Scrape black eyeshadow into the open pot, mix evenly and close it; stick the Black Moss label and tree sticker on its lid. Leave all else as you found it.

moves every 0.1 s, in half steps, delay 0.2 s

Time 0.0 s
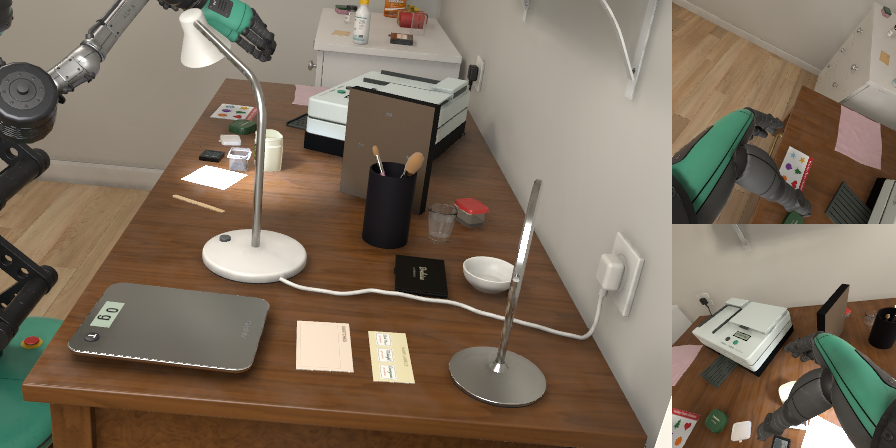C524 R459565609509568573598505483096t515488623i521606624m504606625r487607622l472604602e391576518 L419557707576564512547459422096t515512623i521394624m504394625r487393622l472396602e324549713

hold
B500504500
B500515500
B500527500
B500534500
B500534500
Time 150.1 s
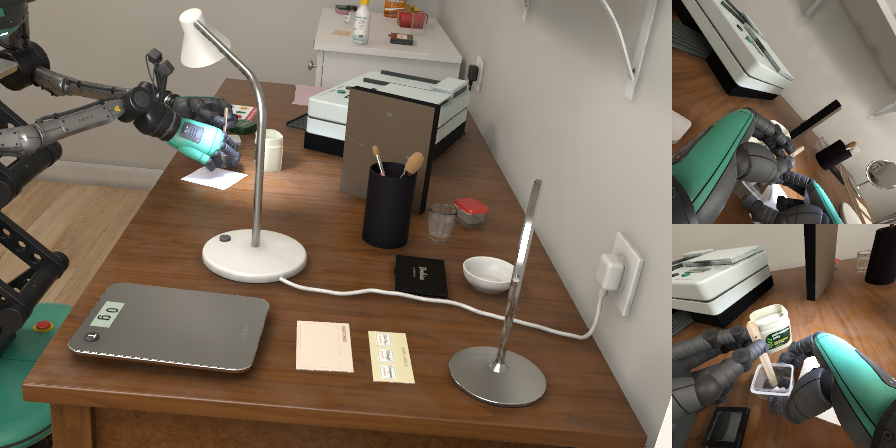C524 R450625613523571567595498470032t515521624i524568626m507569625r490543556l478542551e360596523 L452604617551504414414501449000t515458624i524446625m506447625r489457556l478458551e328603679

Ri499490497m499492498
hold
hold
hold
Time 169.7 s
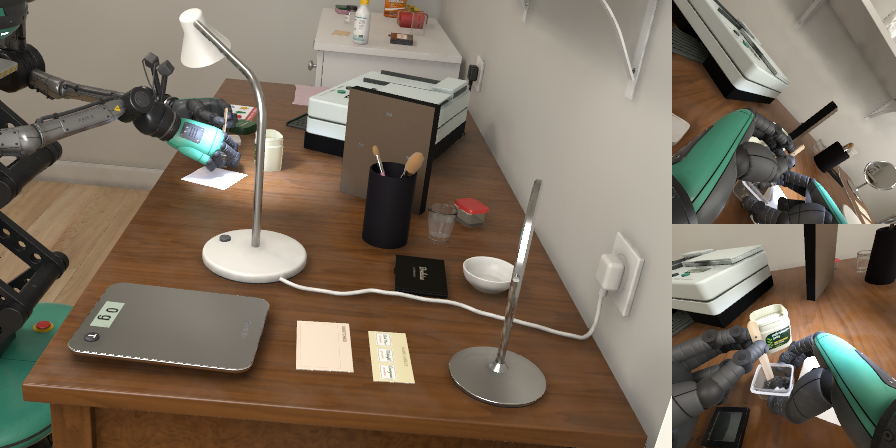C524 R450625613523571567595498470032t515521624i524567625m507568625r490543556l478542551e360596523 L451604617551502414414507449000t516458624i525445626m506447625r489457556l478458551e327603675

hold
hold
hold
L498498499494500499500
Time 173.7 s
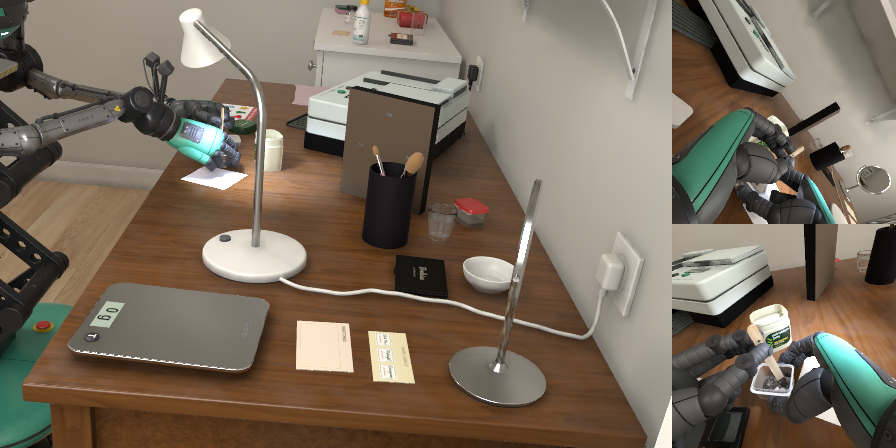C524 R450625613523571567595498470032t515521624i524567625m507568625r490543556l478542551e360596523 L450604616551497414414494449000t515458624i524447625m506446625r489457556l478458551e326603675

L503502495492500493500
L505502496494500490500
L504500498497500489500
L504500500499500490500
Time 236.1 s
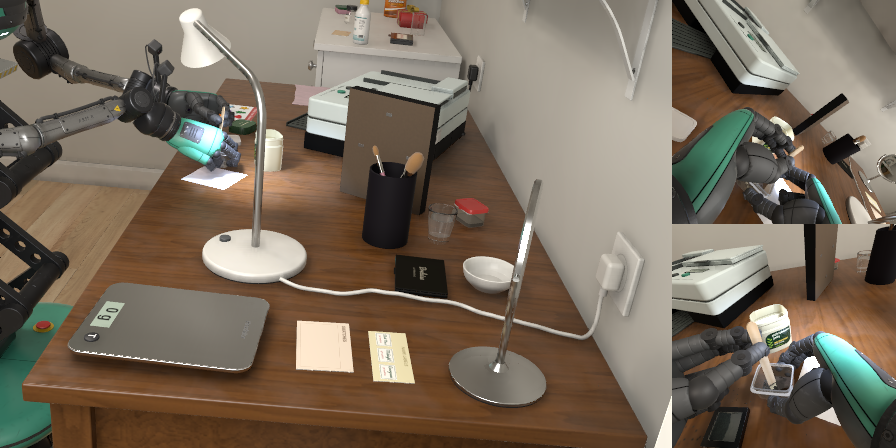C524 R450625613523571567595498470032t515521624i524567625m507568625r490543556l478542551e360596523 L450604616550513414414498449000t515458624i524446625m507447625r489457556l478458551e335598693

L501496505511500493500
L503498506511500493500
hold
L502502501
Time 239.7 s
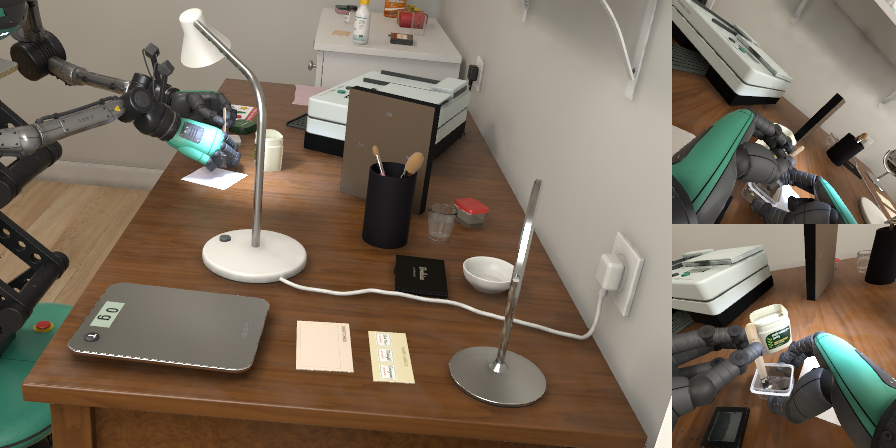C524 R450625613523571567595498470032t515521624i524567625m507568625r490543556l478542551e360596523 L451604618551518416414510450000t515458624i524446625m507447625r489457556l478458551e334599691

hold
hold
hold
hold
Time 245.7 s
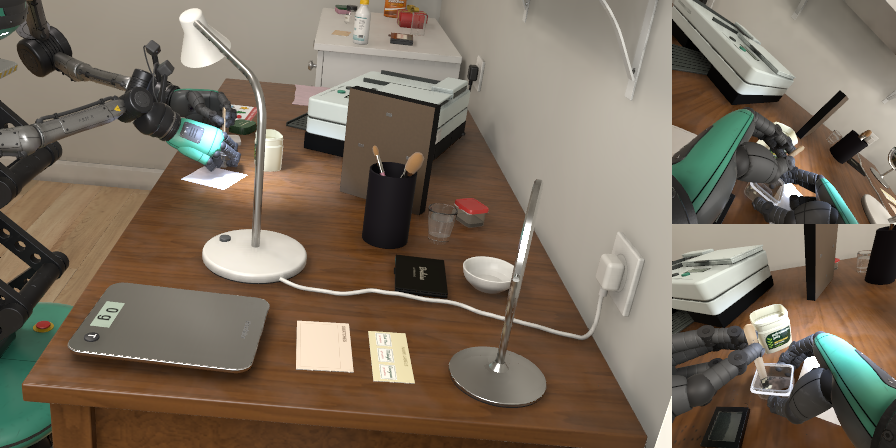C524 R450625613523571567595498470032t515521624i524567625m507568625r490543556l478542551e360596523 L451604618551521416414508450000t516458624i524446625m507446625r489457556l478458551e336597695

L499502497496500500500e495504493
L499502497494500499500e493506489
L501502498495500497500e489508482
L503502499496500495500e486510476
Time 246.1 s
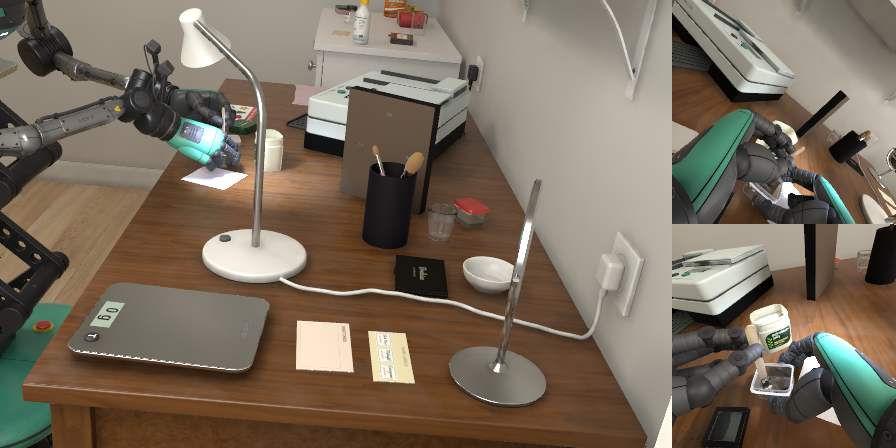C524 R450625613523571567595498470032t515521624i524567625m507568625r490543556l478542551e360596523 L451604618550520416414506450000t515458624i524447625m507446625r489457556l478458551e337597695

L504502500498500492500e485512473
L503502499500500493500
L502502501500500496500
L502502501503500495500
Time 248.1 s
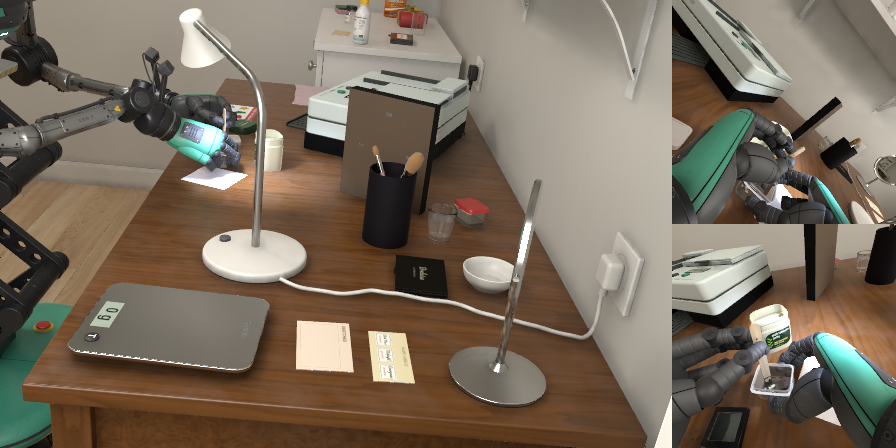C524 R450625613523571567595498470032t515521624i524567625m507568625r490543556l478542551e360596523 L451604617552510415414507449000t515458624i524447625m506446625r489457556l478458551e331601685

L501496498
hold
hold
hold
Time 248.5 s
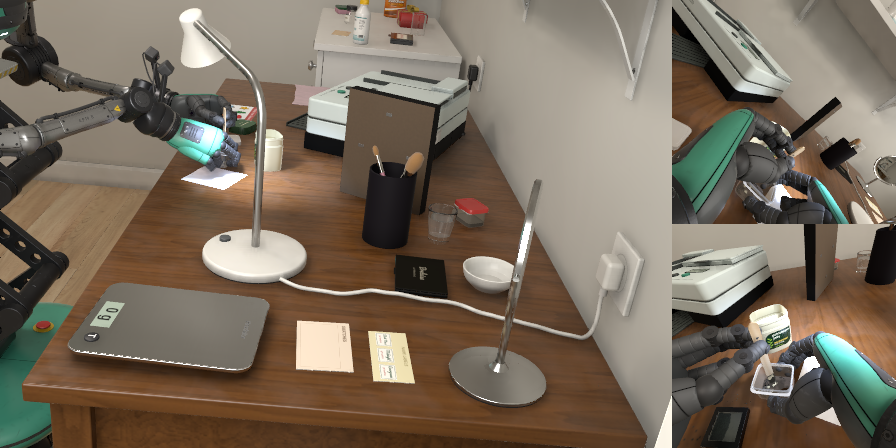C524 R450625613523571567595498470032t515521624i524567625m507568625r490543556l478542551e360596523 L451604616552510415414507449000t515458624i524447625m506446625r489457556l478458551e331601685

hold
hold
hold
hold
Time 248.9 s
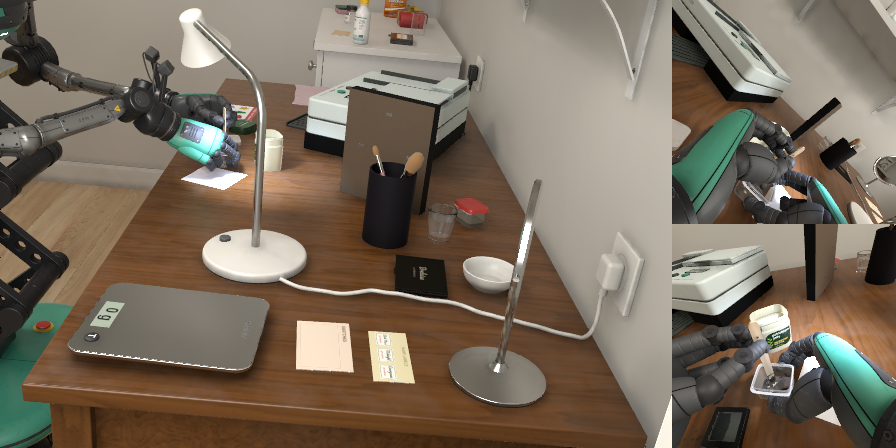C524 R450625613523571567595498470032t515521624i524567625m507568625r490543556l478542551e360596523 L451604616552510415414507449000t515458624i524447625m506446625r489457556l478458551e331601685

hold
hold
hold
hold
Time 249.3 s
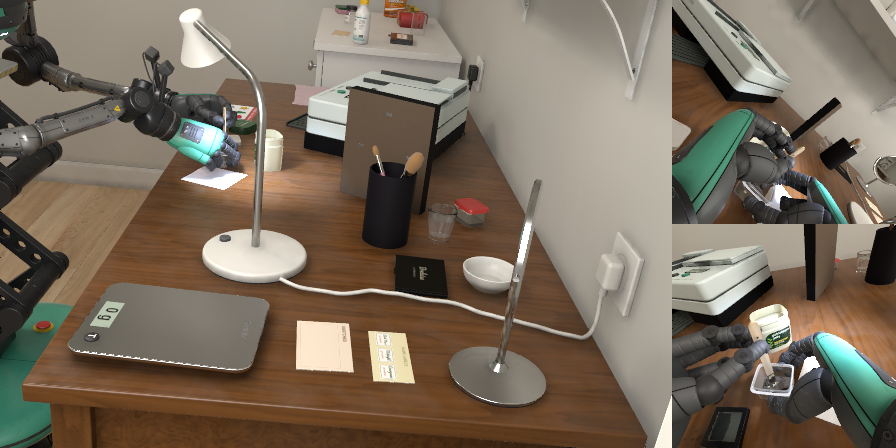C524 R450625613523571567595498470032t515521624i524567625m507568625r490543556l478542551e360596523 L451604616552510415414507449000t515458624i524447625m506446625r489457556l478458551e331601685

hold
hold
hold
hold
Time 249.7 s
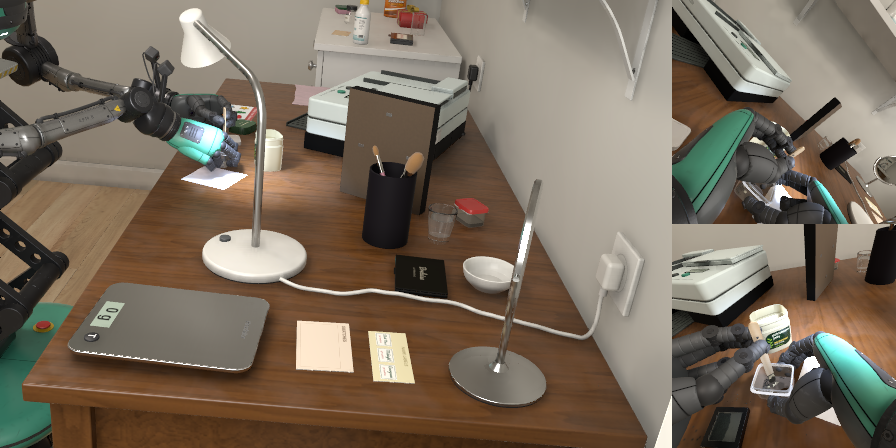C524 R450625613523571567595498470032t515521624i524567625m507568625r490543556l478542551e360596523 L451604616552510415414507449000t515458624i524447625m506446625r489457556l478458551e331601685

hold
hold
hold
hold
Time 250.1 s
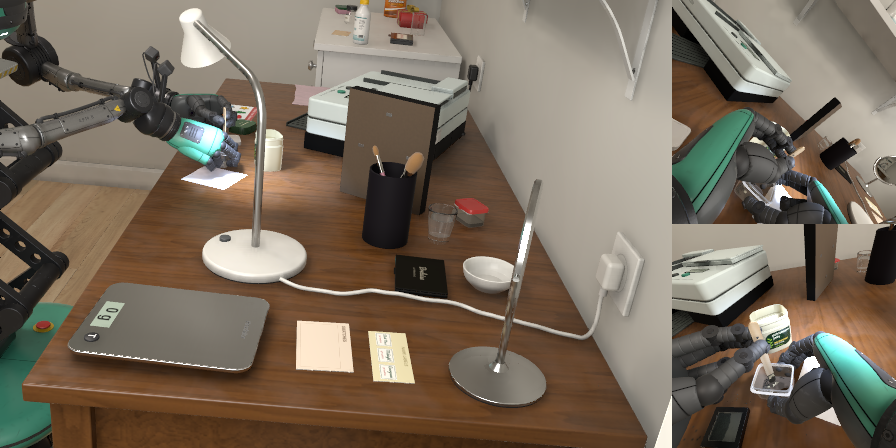C524 R450625613523571567595498470032t515521624i524567625m507568625r490543556l478542551e360596523 L451604616552510415414507449000t515458624i524447625m506446625r489457556l478458551e331601685

hold
hold
hold
hold
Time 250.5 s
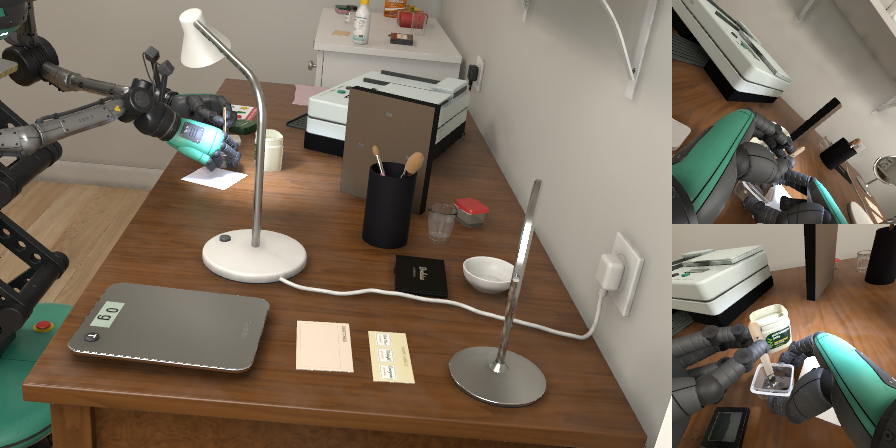C524 R450625613523571567595498470032t515521624i524567625m507568625r490543556l478542551e360596523 L451604616552510415414507449000t515458624i524447625m506446625r489457556l478458551e331601685

hold
hold
Lt502484494i498507498m499508496
hold
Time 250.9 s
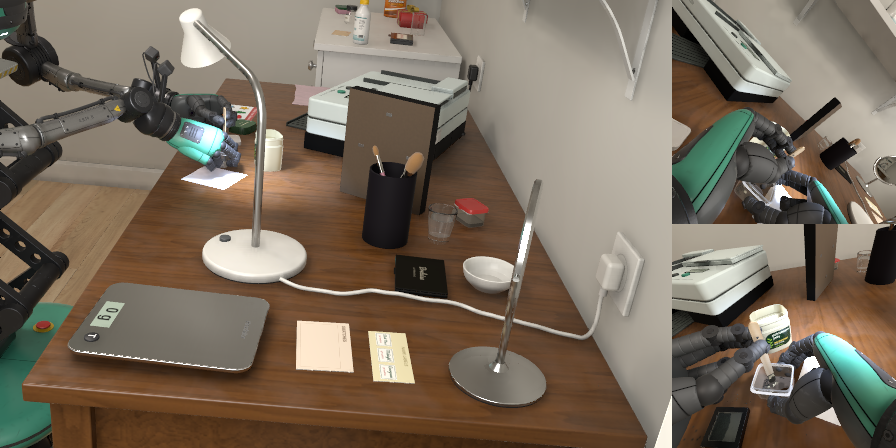C524 R450625613523571567595498470032t515521624i524567625m507568625r490543556l478542551e360596523 L451604616552510415414507449000t515458624i524447625m506446625r489457556l478458551e331601685

hold
hold
hold
hold
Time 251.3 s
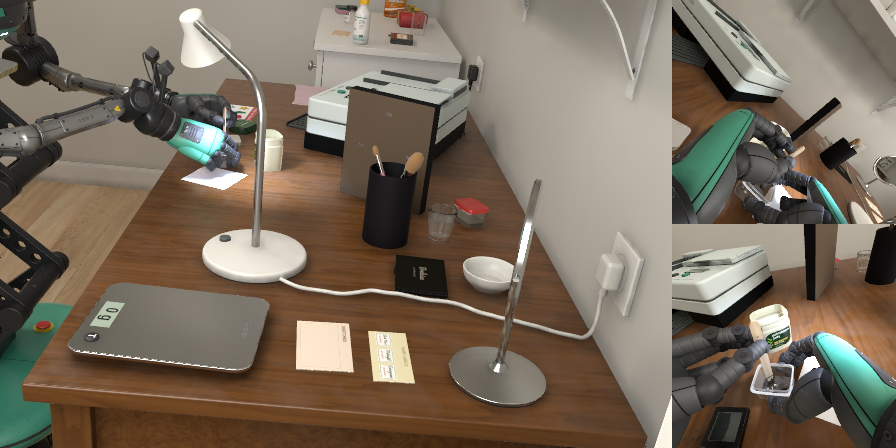C524 R450625613523571567595498470032t515521624i524567625m507568625r490543556l478542551e360596523 L451604616552510415414507449000t515459624i524446626m506447625r489457556l478458551e331601685

hold
hold
hold
L499500497492500502500
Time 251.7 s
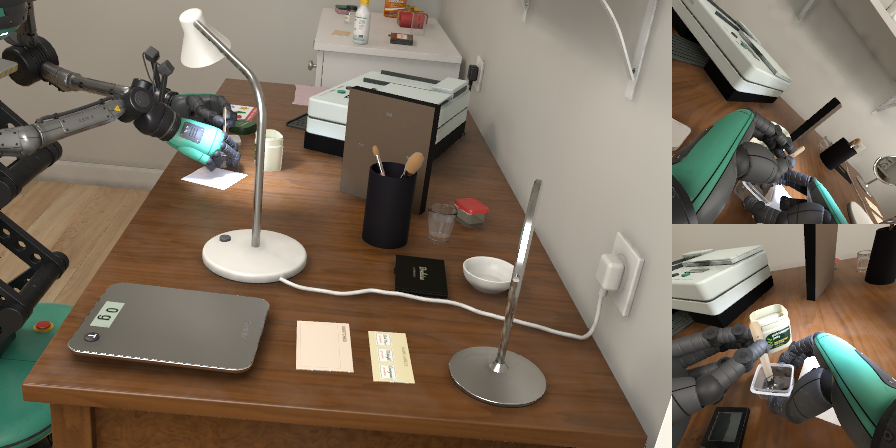C524 R450625613523571567595498470032t515521624i524567625m507568625r490543556l478542551e360596523 L451604616552510415414507449000t515459624i524446626m506447625r489457556l478458551e331601685

L499500495485500505500
L497500494486500508500
L494500494488500509500
L495498497490500510500
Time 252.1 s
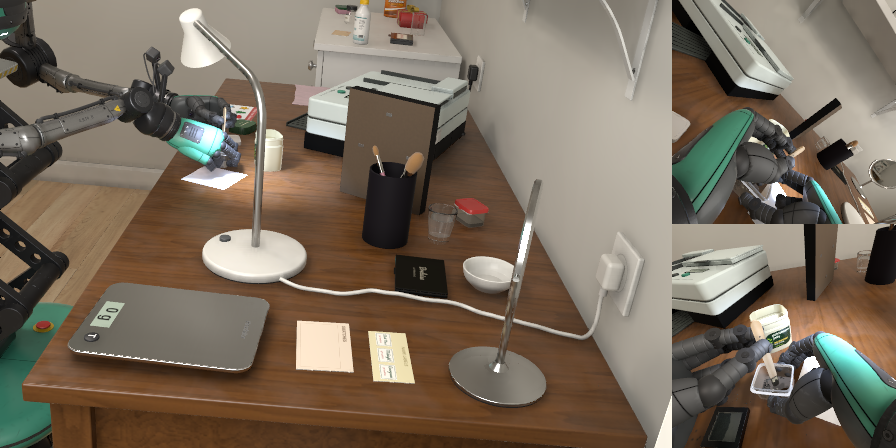C524 R450625613523571567595498470032t515521624i524567625m507568625r490543556l478542551e360596523 L451604616551506414414501449000t515459624i524446626m506447625r489457556l478458551e331601684

L495498497493502512500
L496498500500502512500t501484494i498508496
L495498501507500511500e517486535
L497498505513500505500
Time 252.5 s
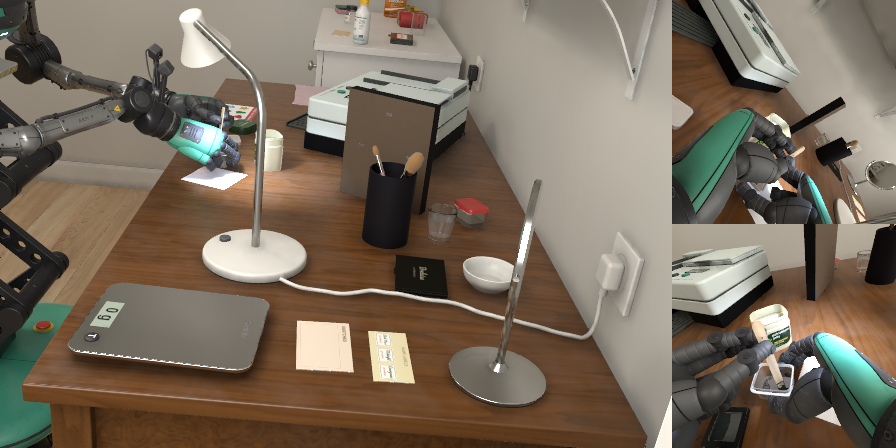C524 R450625613523571567595498470032t515521624i524567625m507568625r490543556l478542551e360596523 L450604615550504414414490449000t515459624i524446626m506447625r489457556l478458551e332600687

L500498507515502497500
L502498508517502494500
L503498506516502493500
L506500506512500491500
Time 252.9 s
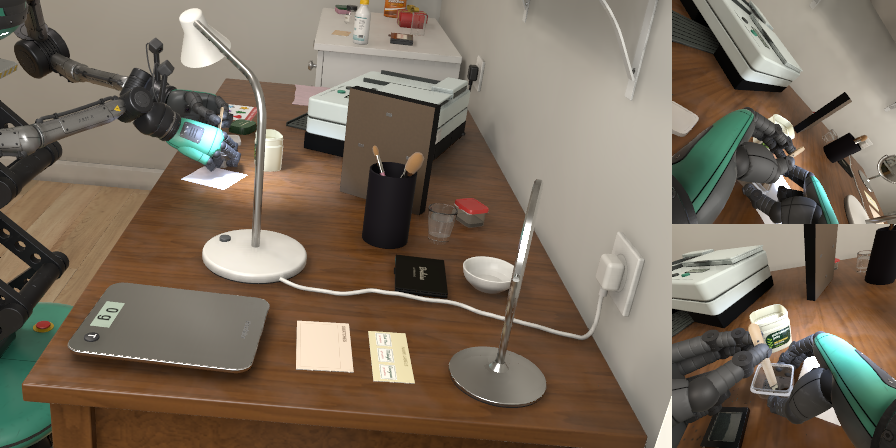C524 R450625613523571567595498470032t515521624i524567625m507568625r490543556l478542551e360596523 L450604616550514414414494449000t515459624i524447625m506447625r489457556l478458551e335598694

L506500506511500488500
L505500503506500485500
L506502501499500486500
L503502495492500491500
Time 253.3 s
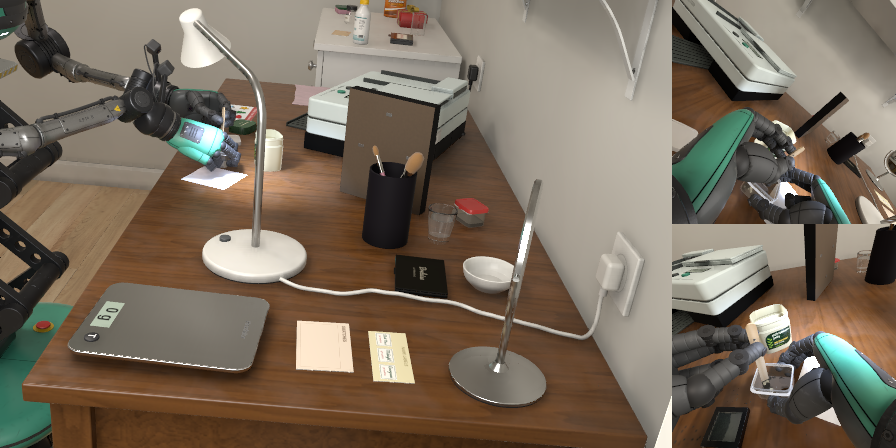C524 R450625613523571567595498470032t515521624i524567625m507568625r490543556l478542551e360596523 L451604617551518416414506449000t515459624i524447625m506447625r489457556l478458551e336598694

L500500493486500496500
L498502492485500503500
L499500495484500507500
L497500494483500509500
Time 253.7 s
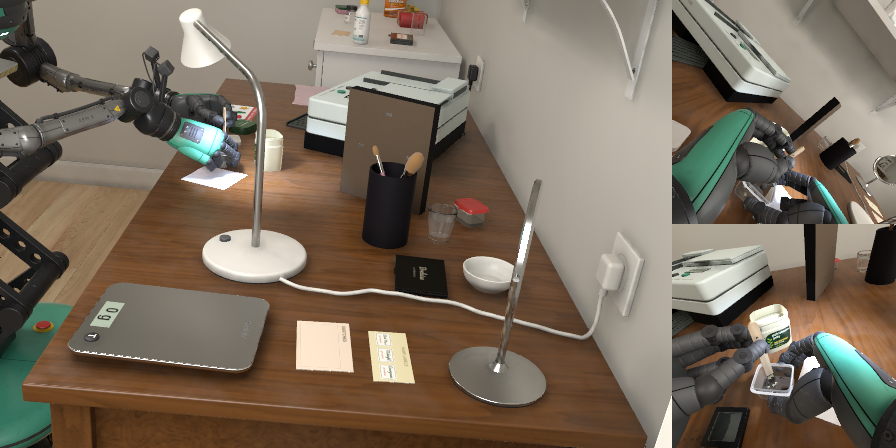C524 R450625613523571567595498470032t515521624i524567625m507568625r490543556l478542551e360596523 L451604616552509415414506449000t515459624i524447625m506447625r489457556l478458551e331601684

L495500493486500508500
L494498494490500513500
L494496499494500515500e521486544
L495498501500502512500
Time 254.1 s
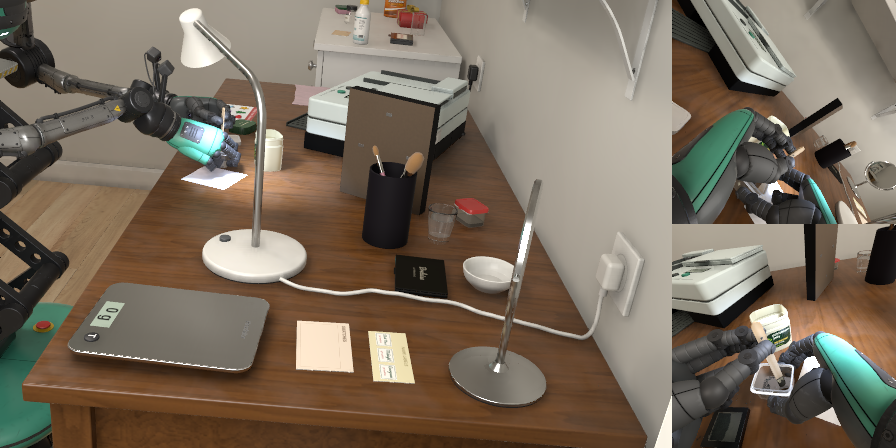C524 R450625613523571567595498470032t515521624i524567625m507568625r490543556l478542551e360596523 L450604615551503414414495449000t515459624i524447625m506447625r489457556l478458551e330602683

L496498502508502507500
L499498506514500504500
L500498507516500500500
L502498508516502496500
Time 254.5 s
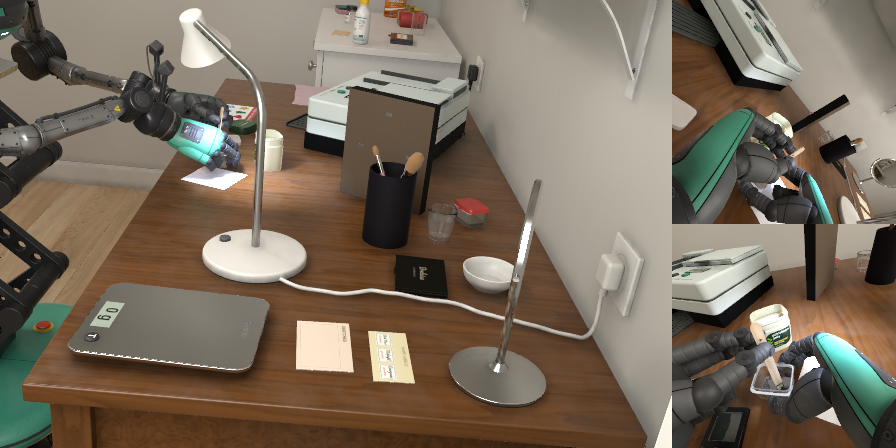C524 R450625613523571567595498470032t515521624i524567625m507568625r490543556l478542551e360596523 L449603615550509414415489449000t515459624i524447625m506447625r489457556l478458551e334599691

L503498506517502491500
L504500505513502489500e502498504
L504500505511502488500
L507500504506500485500
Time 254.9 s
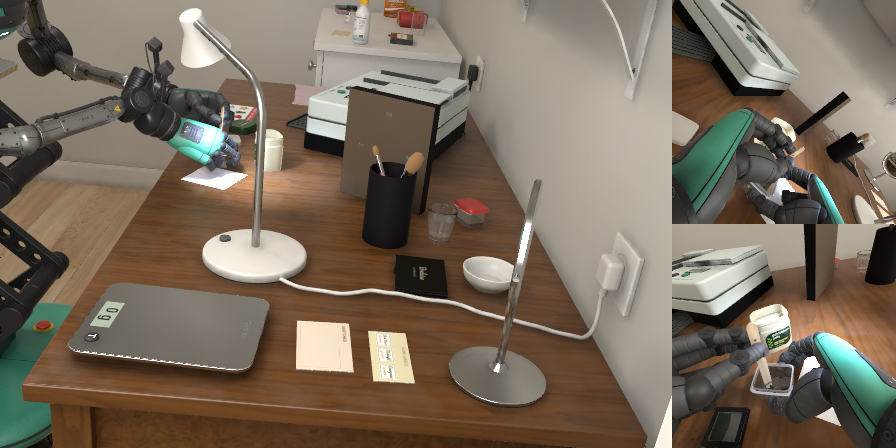C524 R450625613523571567595498470032t515521624i524567625m507568625r490543556l478542551e360596523 L450604617550517415414498449000t515459624i524447625m506447625r489457556l478458551e337597695

L507502500499500486500
L503502495492500491500
L500502493486500496500
L499502495483500502500
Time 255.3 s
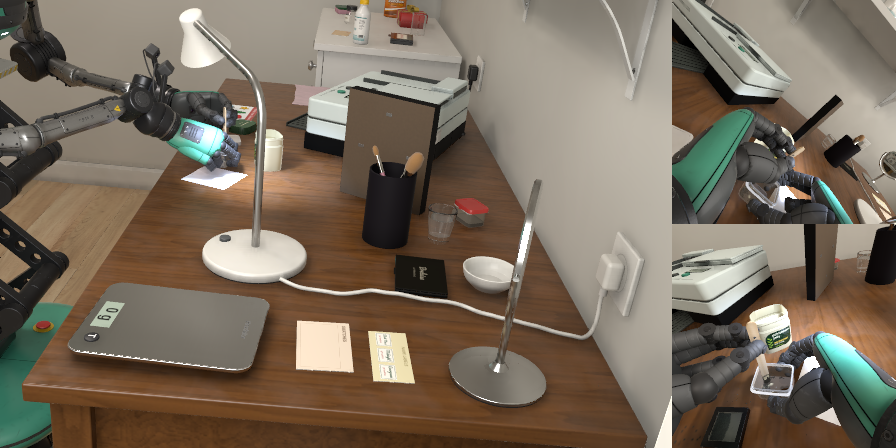C524 R450625613523571567595498470032t515521624i524567625m507568625r490543556l478542551e360596523 L451604617551515415414509450000t515459624i524447625m506447625r489457556l478458551e334599690

L497500494483500506500
L497498494485500510500
L495498493487500511500
L495498497490500513500
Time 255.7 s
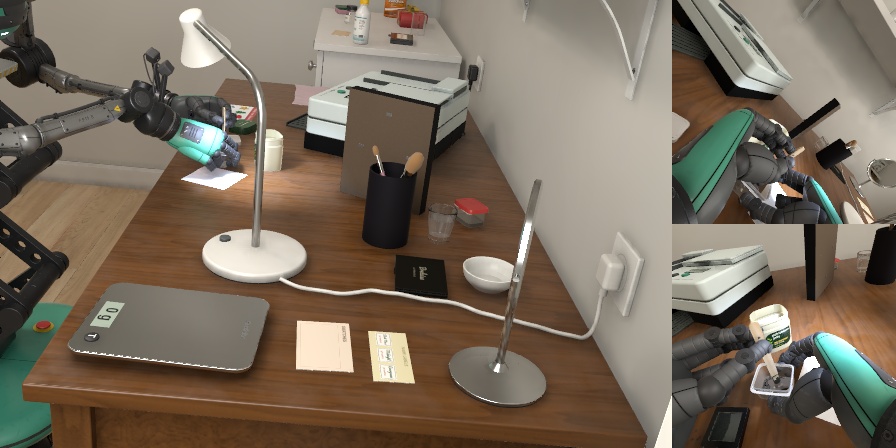C524 R450625613523571567595498470032t515521624i524567625m507568625r490543556l478542551e360596523 L451604616551505414414501449000t515459624i524447625m506447625r489457556l478458551e330602683

L494498499495500513500
L496498500500500512500
L496498502508502509500
L499498506514502504500
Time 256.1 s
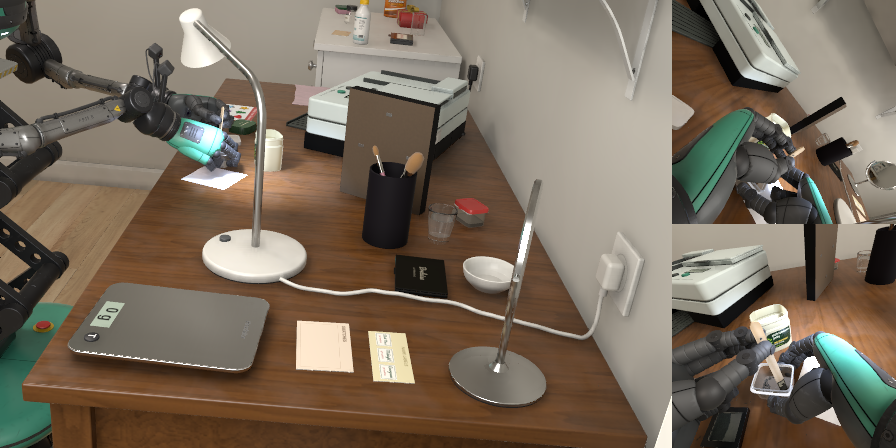C524 R450625613523571567595498470032t515521624i524567625m507568625r490543556l478542551e360596523 L450603615550505414414490449000t515459624i524447625m506446625r489457556l478458551e333600688

L500498507515500497500
L501500505516500496500
L503500506516502493500
L505500507513502489500
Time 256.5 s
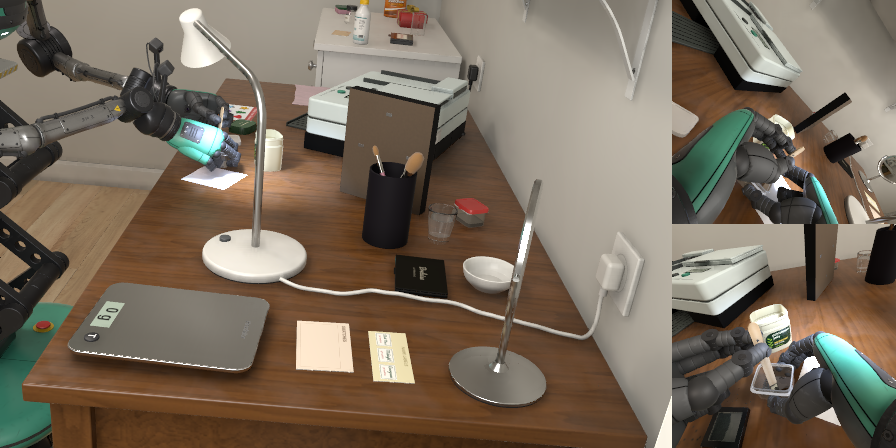C524 R450625613523571567595498470032t515521624i524567625m507568625r490543556l478542551e360596523 L450604616550514415414494449000t515459624i524447625m506447625r489457556l478458551e336597695

L506500506511500488500
L506500501505500487500
L505500499499500486500
L502502497492500491500
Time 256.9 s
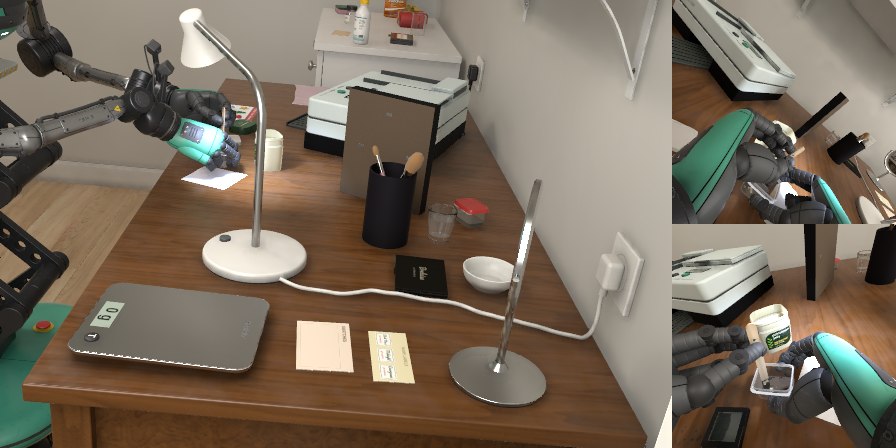C524 R450625613523571567595498470032t515521624i524567625m507568625r490543556l478542551e360596523 L451604617551518416414505449000t515459624i524447625m506447625r489457556l478458551e337597695

L500502496486500496500
L500500493484500500500
L500498493485500503500
L499496497489500503500
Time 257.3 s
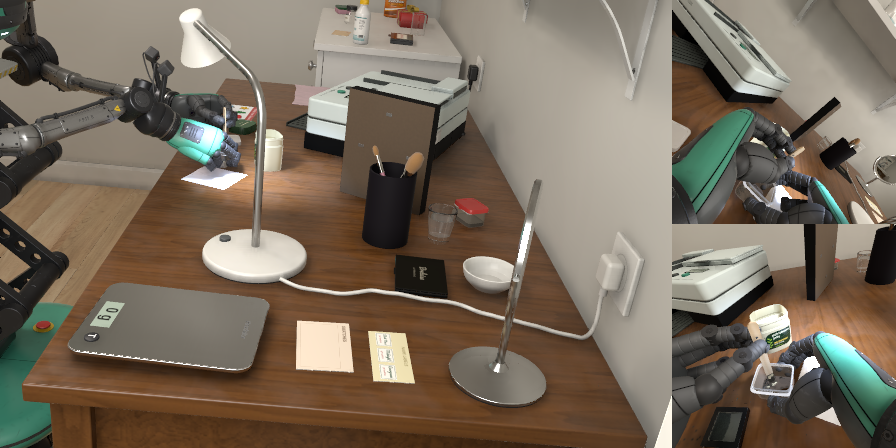C524 R450625613523571567595498470032t515521624i524567625m507568625r490543556l478542551e360596523 L451604617551510415414507449000t515459624i524447625m506446625r489457556l478458551e331601685

L498498499
hold
hold
hold
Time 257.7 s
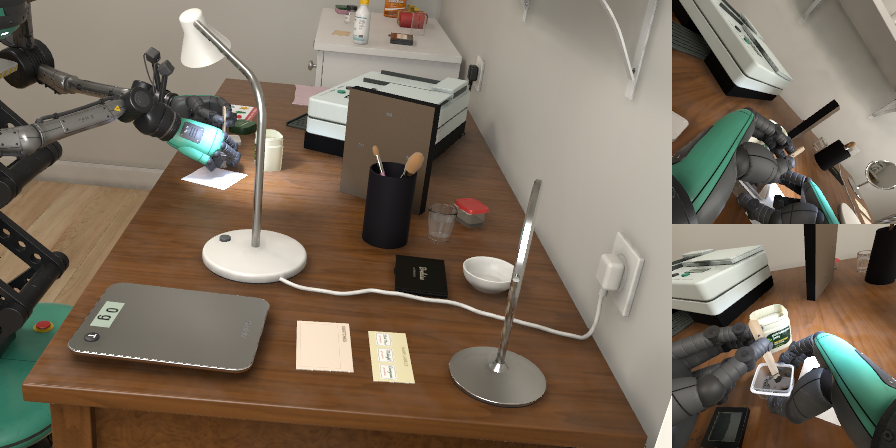C524 R450625613523571567595498470032t515521624i524567625m507568625r490543556l478542551e360596523 L451603616551504414414502449000t515459624i524447625m506447625r489457556l478458551e330602682

hold
hold
hold
hold
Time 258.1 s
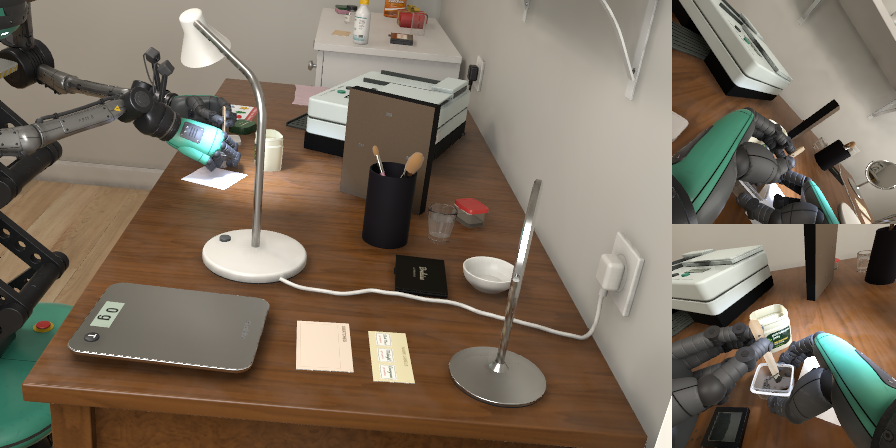C524 R450625613523571567595498470032t515521624i524567625m507568625r490543556l478542551e360596523 L451603616551504414414502449000t515459624i524447625m506447625r489457556l478458551e330602682

hold
hold
hold
hold
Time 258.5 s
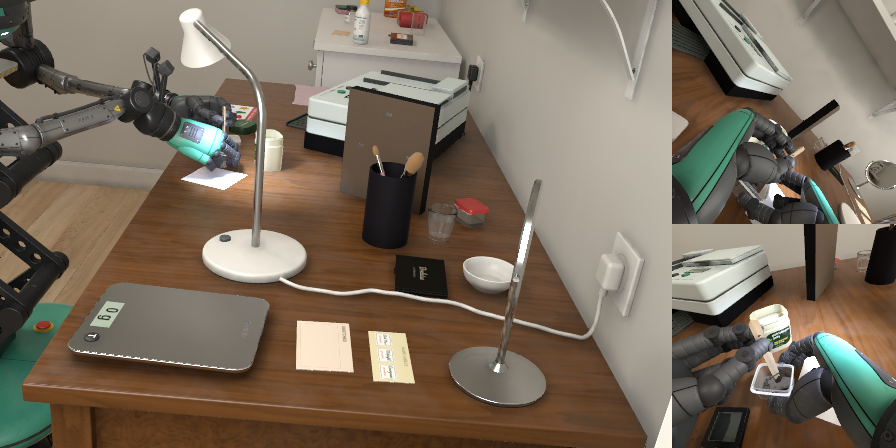C524 R450625613523571567595498470032t515521624i524567625m507568625r490543556l478542551e360596523 L451603616551504414414502449000t515459624i524447625m506447625r489457556l478458551e330602682

hold
hold
hold
hold
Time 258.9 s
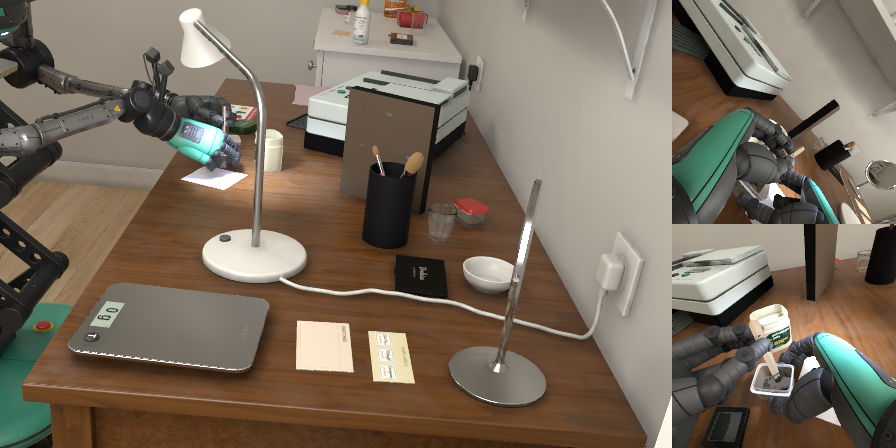C524 R450625613523571567595498470032t515521624i524567625m507568625r490543556l478542551e360596523 L451603616551504414414502449000t515459624i524447625m506447625r489457556l478458551e330602682

hold
hold
hold
hold
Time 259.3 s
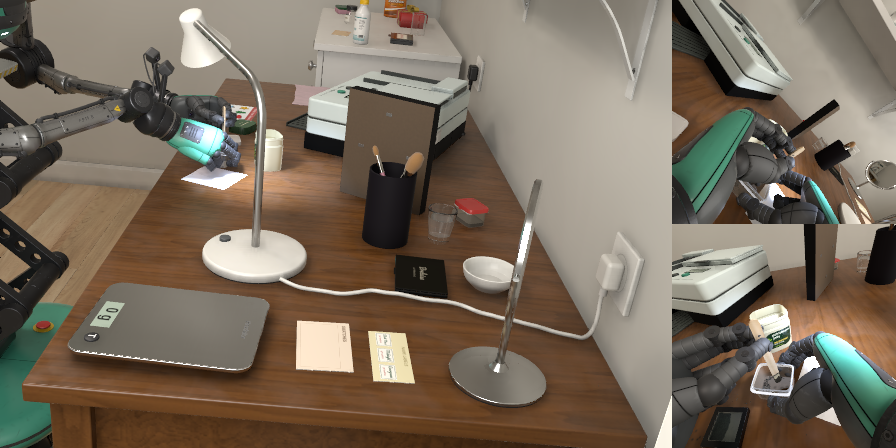C524 R450625613523571567595498470032t515521624i524567625m507568625r490543556l478542551e360596523 L451603616551504414414502449000t515459624i524447625m506447625r489457556l478458551e330602682

hold
hold
hold
hold
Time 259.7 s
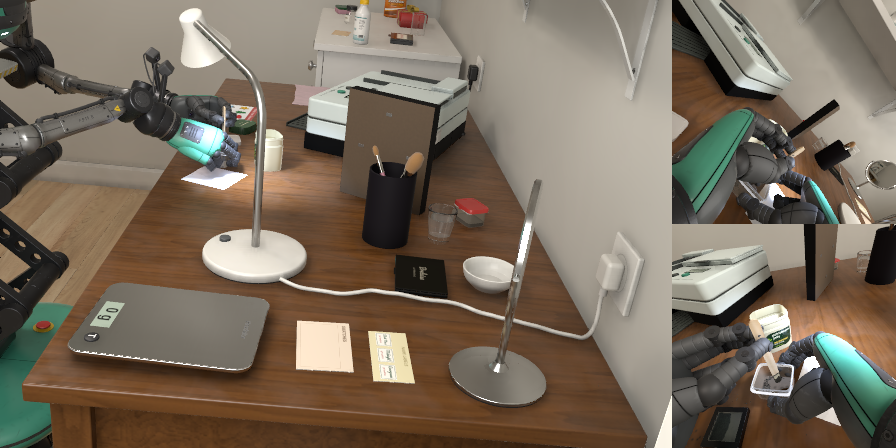C524 R450625613523571567595498470032t515521624i524567625m507568625r490543556l478542551e360596523 L451603616551504414414502449000t515459624i524447625m506447625r489457556l478458551e330602682

hold
hold
Lt500484493m500509495
hold
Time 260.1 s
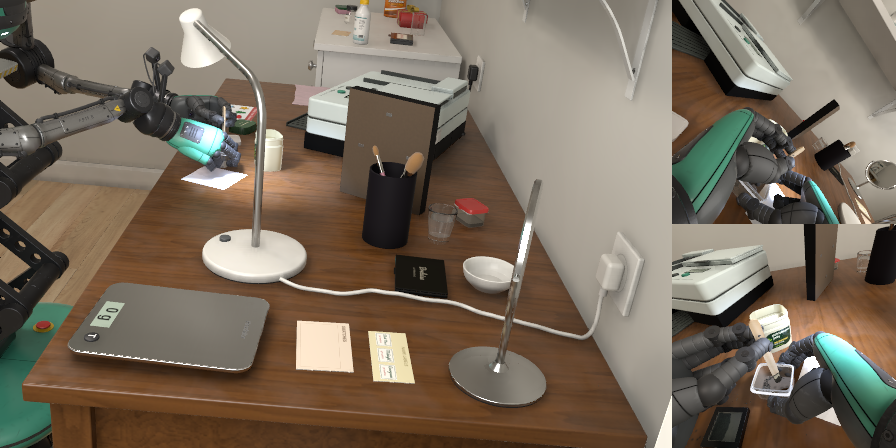C524 R450625613523571567595498470032t515521624i524567625m507568625r490543556l478542551e360596523 L451603616551504414414502449000t515459624i524447625m506447625r489457556l478458551e330602682

hold
hold
hold
hold
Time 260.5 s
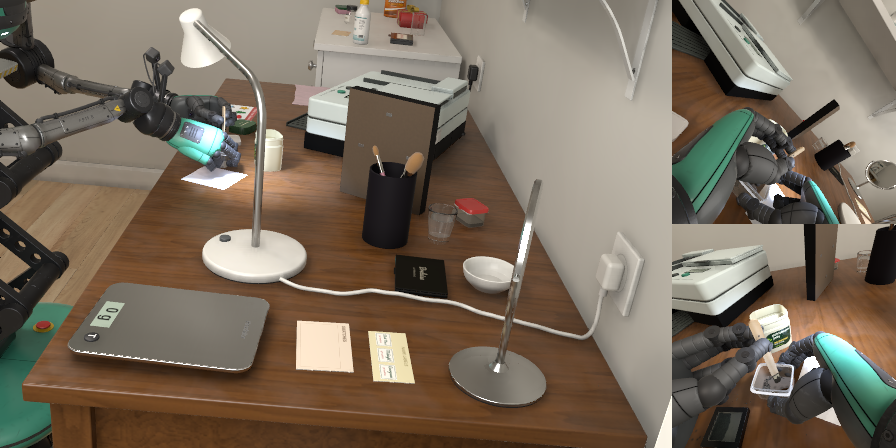C524 R450625613523571567595498470032t515521624i524567625m507568625r490543556l478542551e360596523 L451603616551504414414502449000t515459624i524447625m507447625r489457556l478458551e330602682

hold
hold
hold
hold
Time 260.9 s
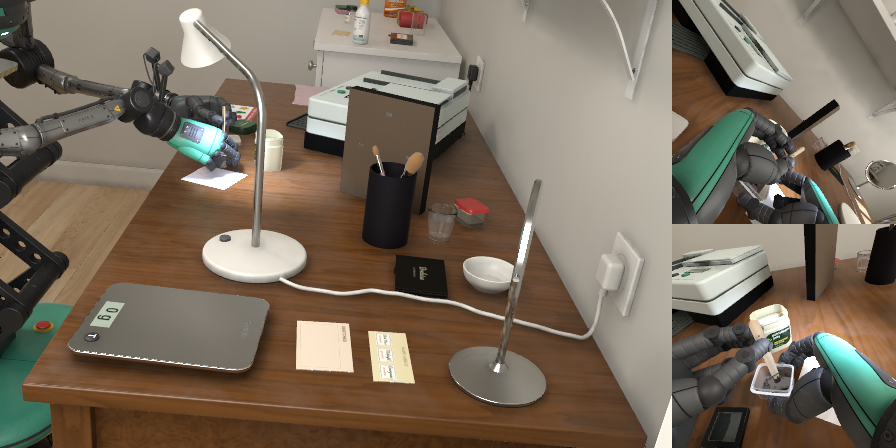C524 R450625613523571567595498470032t515521624i524567625m507568625r490543556l478542551e360596523 L451603616551504414414502449000t515459624i524447625m507447625r489457556l478458551e330602682

L497500498501500503500
L494500499500500507500
L494500499498500511500
L494502499497500512500
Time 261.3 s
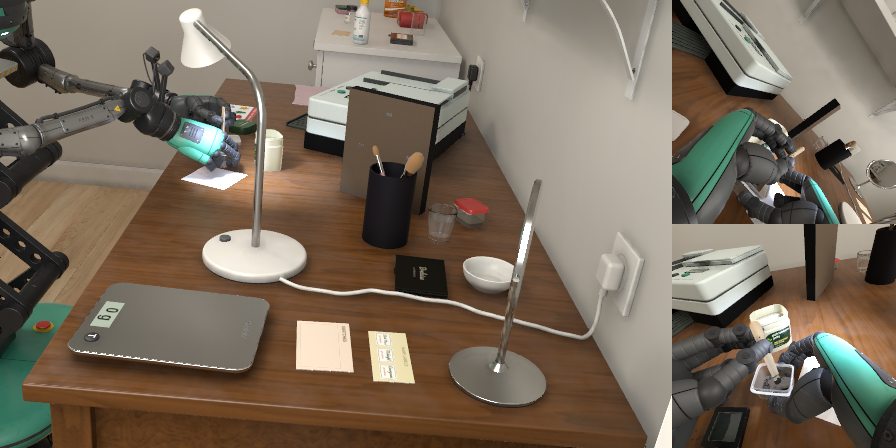C524 R450625613523571567595498470032t515521624i524567625m507568625r490543556l478542551e360596523 L451603615551505414414501449000t515459624i524447625m507447625r489457556l478458551e330602683

L495502497494500510500
L495500497492500509500
L496498500499500506500
L498498503510502503500
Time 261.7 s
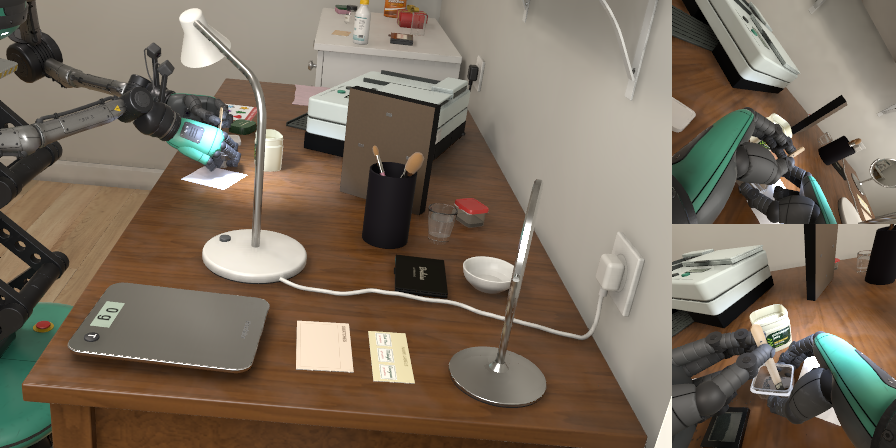C524 R450625613523571567595498470032t515521624i524567625m507568625r490543556l478542551e360596523 L449604615551507414414492449000t515459624i524447625m507447625r489457556l478458551e333600689

L501498505513502498500
L503500506510500494500
L502500504510500494500
L502500504510500494500t501483494i498506498
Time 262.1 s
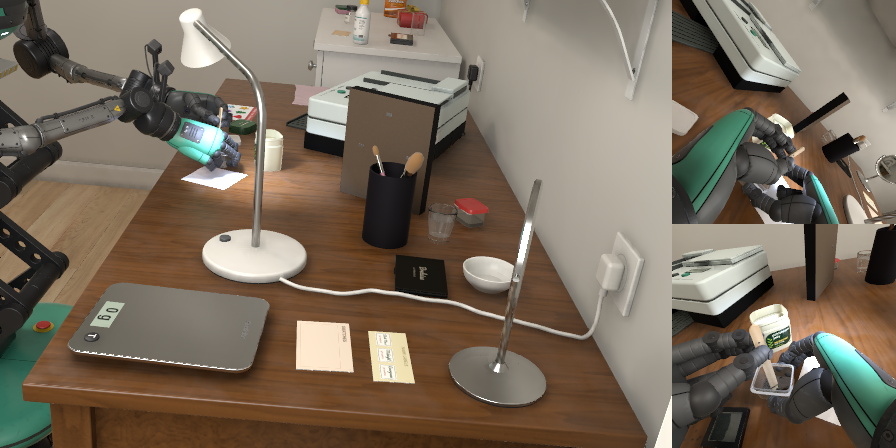C524 R450625613523571567595498470032t515521624i524567625m507568625r490543556l478542551e360596523 L449604616550512414414494449000t515459624i524447625m507447625r489457556l478458551e335598693

L502500504508500493500
L502500504507502495500
L502500504507502495500
L502500504507500495500i498508497
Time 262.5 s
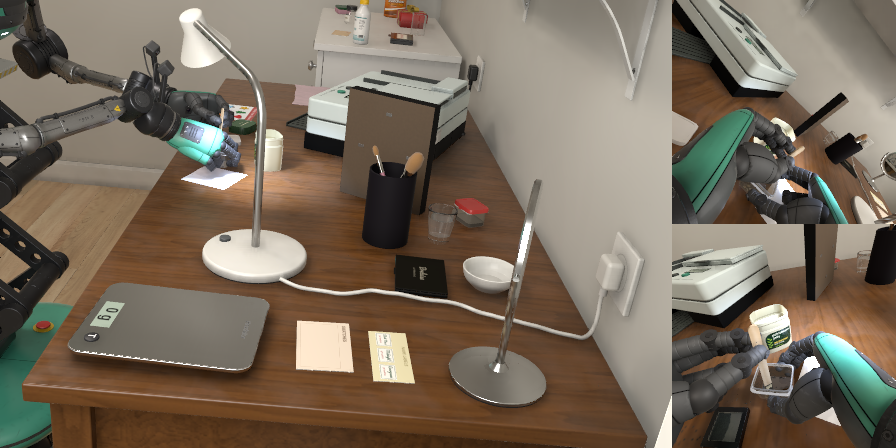C524 R450625613523571567595498470032t515521624i524567625m507568625r490543556l478542551e360596523 L450604617551515415414501449000t515458624i524446625m507447625r489457556l478458551e335598693

L502500501504500493500
L503502499500500493500e490510481
L501502498495500497500
L499500497492500502500
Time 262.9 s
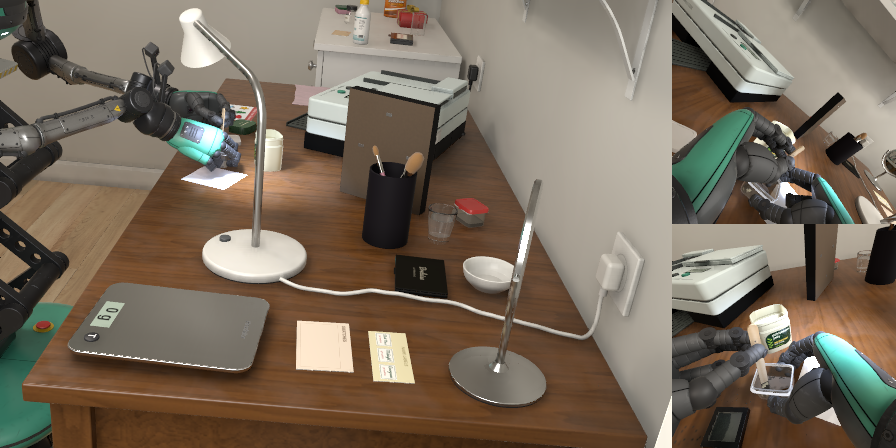C524 R450625613523571567595498470032t515521624i524567625m507568625r490543556l478542551e360596523 L450604617551516416414507450000t515458624i523446625m507447625r489457556l478458551e334598692

L499498495491500504500
L499496495489500503500
L498498496491500504500
L496500495492500507500
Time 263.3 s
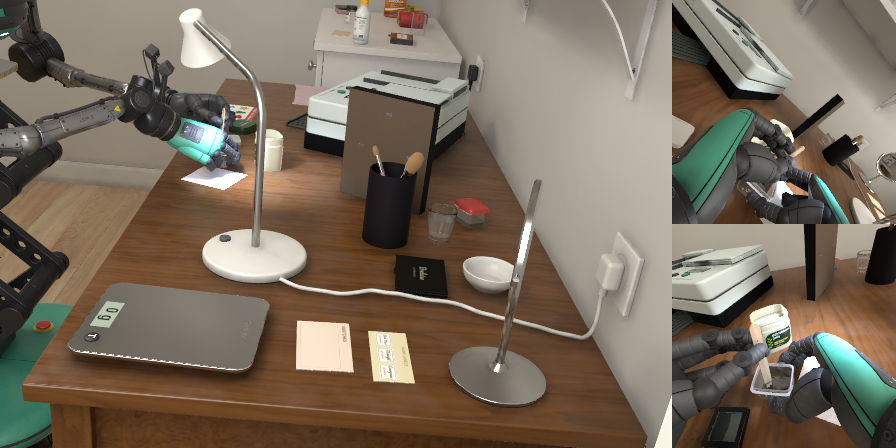C524 R450625613523571567595498470032t515521624i524567625m507568625r490543556l478542551e360596523 L450604616551513415414504449000t515458624i523446625m507447625r489457556l478458551e333599690

L496498495492500507500
L498498496492498507500
L498500496491498508500
L496500495491500508500
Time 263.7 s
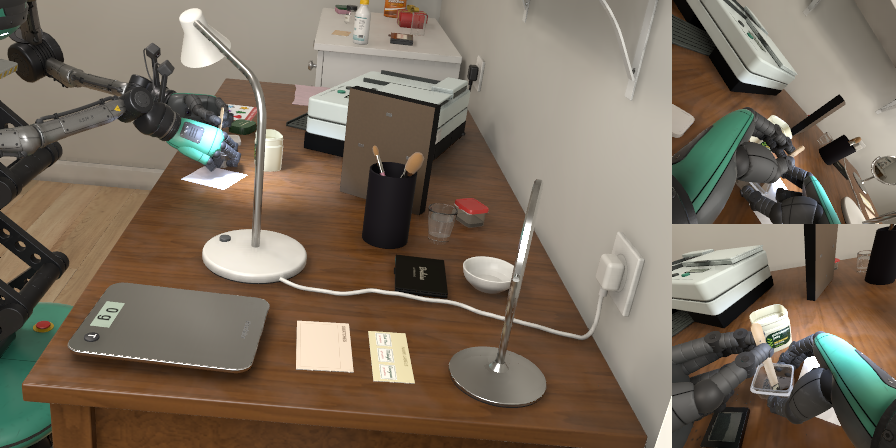C524 R450625613523571567595498470032t515521624i524567625m507568625r490543556l478542551e360596523 L450604615550508414414496449000t515458624i523446625m507447625r489457556l478458551e333599690

L497498501500502504500e504496509
L500498504510502503500
L501498505513500498500
L501500505512500495500
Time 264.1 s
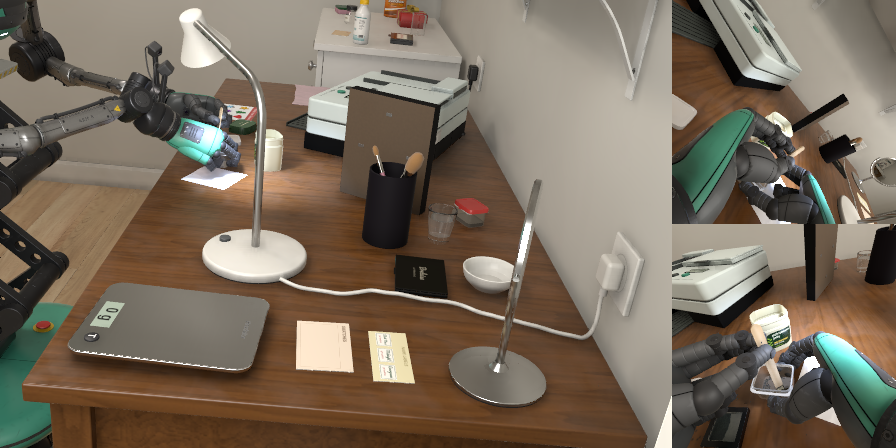C524 R450625613523571567595498470032t515521624i524567625m507568625r490543556l478542551e360596523 L449604615550509414414491449000t515459624i523446625m507447625r489457556l478458551e333599690

L501502505512500495500
L501500505512500495500
L501500505512502495500
L501500505512502495500
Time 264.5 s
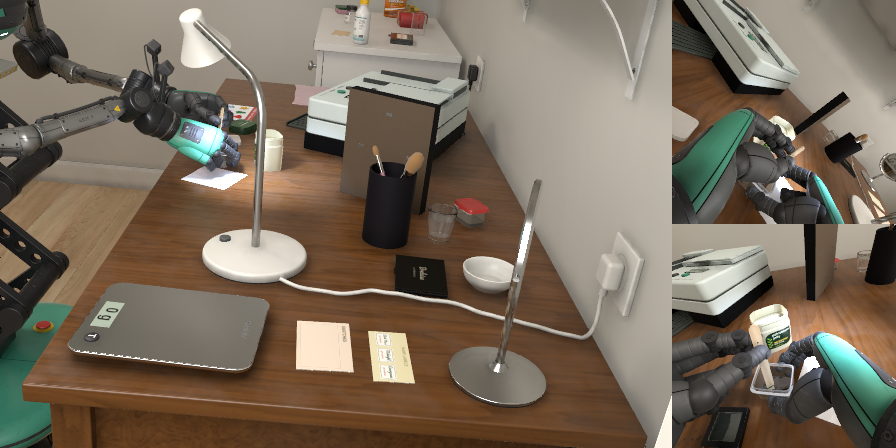C524 R450625613523571567595498470032t515521624i524567625m507568625r490543556l478542551e360596523 L450604616550515415414498449000t515459624i523446625m507447625r489457556l478458551e335598693

L501502505511500497500
L502502504509500496500
L503502502505500491500
L506502501502500489500
